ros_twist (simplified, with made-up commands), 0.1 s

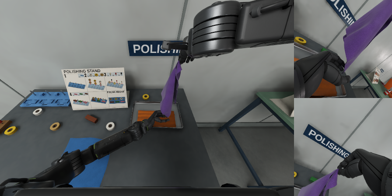R 490 -133 447, 38 -1 -93, 90 -24 37, 0, tips 12 33 105, 19 43 106, 2 40 106, -11 38 102, -23 39 92. L 432 -119 129, -4 -100 -9, -100 4 0, 23, tips 13 -21 104, 18 -57 105, 4 -56 105, -11 -55 103, -24 -60 92. Base. Head 0 48. Camera 132 -1 628, 67 0 -74, 0 -100 0

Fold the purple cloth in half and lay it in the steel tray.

right_twist: {linear: {x: 0.000, y: 0.000, z: 0.000}, angular: {x: 0.00, y: 0.00, z: 0.00}}
right_gripper: {position: 0.000}
right_thumb: {thumb_x: 0.000, thumb_y: 0.000, thumb_z: 0.000}
right_index: {index_x: 0.000, index_y: 0.000, index_z: 0.000}
right_middle: {middle_x: 0.000, middle_y: 0.000, middle_z: 0.000}
right_ring: {ring_x: 0.000, ring_y: 0.000, ring_z: 0.000}
right_little: {little_x: 0.000, little_y: 0.000, little_z: 0.000}
left_twist: {linear: {x: 0.000, y: 0.000, z: 0.000}, angular: {x: 0.00, y: 0.00, z: 0.00}}
left_gripper: {position: 0.016}
left_thumb: {thumb_x: 0.000, thumb_y: -0.010, thumb_z: 0.000}
left_index: {index_x: 0.000, index_y: 0.009, index_z: 0.000}
left_middle: {middle_x: 0.000, middle_y: 0.015, middle_z: 0.000}
left_ring: {ring_x: 0.000, ring_y: 0.018, ring_z: 0.000}
left_little: {little_x: 0.000, little_y: 0.021, little_z: 0.000}
cmd_vel: {linear: {x: 0.000, y: 0.000}, angular: {z: 0.00}}
head: {pan: 0.00, tilt: 0.00}
